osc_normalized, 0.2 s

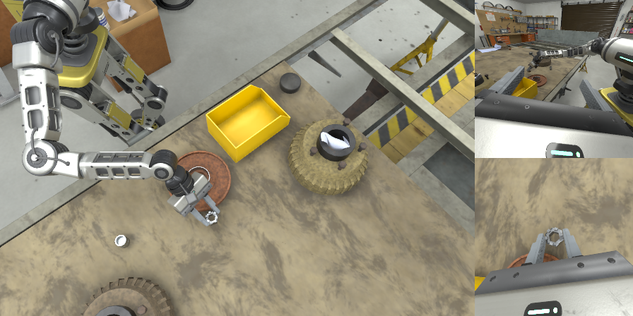R 512 -546 70, 55 -35 -76, -54 -84 -1, 35. L 434 96 364, -25 -96 -7, -95 26 -18, 110. Camera 605 -778 969, -4 42 -91, 99 11 1

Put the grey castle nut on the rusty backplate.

[-0.096, 0.223, -0.014, 0.000, 0.000, 0.000, 1.00, 0.000, 0.000, 0.000, 0.000, 0.000, 0.000, -1.00]
